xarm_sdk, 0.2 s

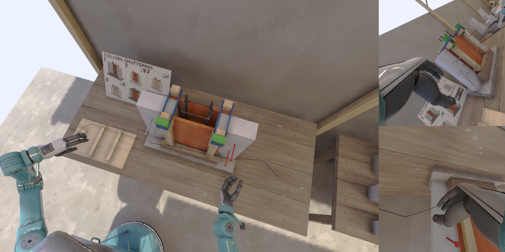R 625 -470 224, 92 -36 15, 33 51 -79, 22, tips 15 28 124, 21 65 126, 4 65 125. L 556 236 363, 50 -28 -82, -57 61 -56, 66, tips 15 -6 125, 21 -87 126, 4 -87 126. Base. Camera 459 -261 1203, 35 8 -93, 29 -96 2
right.set_servo_cartesian([624.9, -470.0, 224.3, -79.0, 36.0, -105.1])
right.set_gripper_position(197)
right.move_thumb(15.4, 28.3, 124.2)
right.move_index(21.0, 65.4, 125.6)
right.move_middle(4.3, 65.5, 124.9)
left.set_servo_cartesian([555.7, 235.9, 363.3, -145.9, 8.1, -131.3])
left.set_gripper_position(583)
left.move_thumb(15.4, -6.1, 124.6)
left.move_index(21.2, -87.1, 125.8)
left.move_middle(4.5, -86.9, 125.6)
base.move(0.0, 0.0, 0.0)

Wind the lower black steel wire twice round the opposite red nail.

right.set_servo_cartesian([630.5, -472.1, 219.9, -81.7, 59.6, -104.9])
right.set_gripper_position(201)
right.move_thumb(14.8, 27.5, 124.5)
right.move_index(21.0, 65.2, 124.9)
right.move_middle(4.3, 65.7, 125.0)
left.set_servo_cartesian([555.8, 235.9, 363.3, -145.9, 8.1, -131.3])
left.set_gripper_position(586)
left.move_thumb(15.0, -5.4, 124.6)
left.move_index(21.2, -87.4, 125.7)
left.move_middle(4.6, -87.0, 125.6)
base.move(0.0, -0.1, 0.0)
